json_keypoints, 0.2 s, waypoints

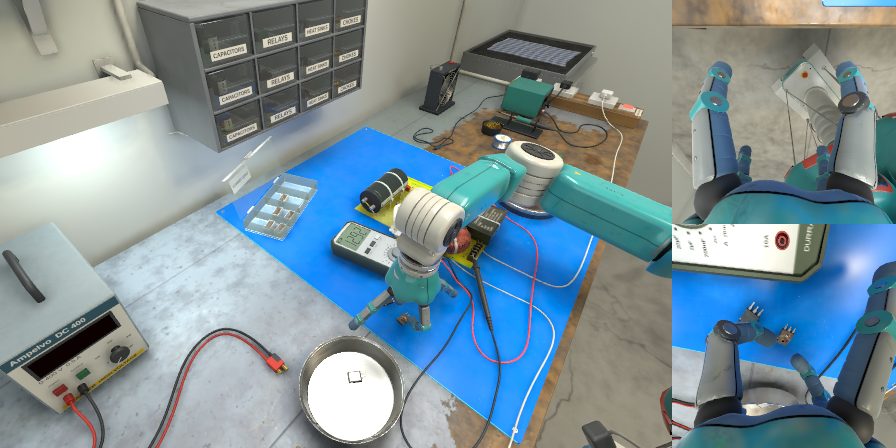R 514 -347 825, -1 0 -100, -26 96 1, 26, tips 0 -20 111, 96 0 109, 0 20 111, -96 0 108. L 353 -39 874, 0 0 -100, 0 -100 0, 126, tips 0 73 123, 73 0 123, 0 -73 123, -73 0 123. Camera 678 -16 1338, -9 -74 -67, -100 9 3
{"right": {"points": [515.1, -347.7, 945.0, 520.0, -369.5, 824.9, 507.9, -325.0, 825.2], "thumb": [0.0, -19.7, 111.3], "index": [95.8, 0.0, 108.6], "middle": [0.0, 19.9, 111.3], "ring": [-96.5, 0.0, 108.2]}, "left": {"points": [352.8, -38.6, 993.5, 352.9, -111.7, 873.6, 352.6, 34.4, 873.5], "thumb": [0.0, 72.7, 123.1], "index": [72.8, 0.0, 123.1], "middle": [0.0, -72.8, 123.1], "ring": [-72.8, 0.0, 123.1]}}

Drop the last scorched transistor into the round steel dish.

{"right": {"points": [512.8, -349.8, 936.5, 517.5, -371.0, 816.2, 506.9, -325.9, 816.8], "index": [95.9, 0.0, 108.5], "middle": [0.0, 19.8, 111.2], "ring": [-96.9, 0.0, 108.1]}, "left": {"points": [352.7, -38.6, 993.5, 352.9, -111.8, 873.6, 352.6, 34.3, 873.4]}}
